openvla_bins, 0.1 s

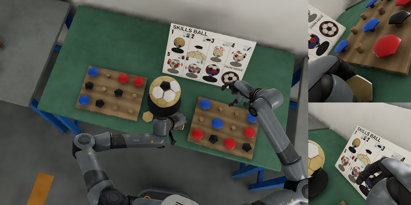R 331 -29 1366, -41 39 82, -24 -92 31, 40, tips 17 7 124, 27 85 125, 6 44 75, -13 40 67. L 124 120 1584, 0 31 95, -79 58 -19, 16, tips 17 -31 124, 25 -63 124, 6 -64 124, -13 -41 67. Base. Camera 2334, 0 -33 -95

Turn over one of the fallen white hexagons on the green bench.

128 128 128 128 128 128 107 128 128 128 128 128 128 128 128 128 128 128 128 127 128 128 128 128 128 20 128 127 128 128 129 128 128 129 128 128 128 128 128 128 128
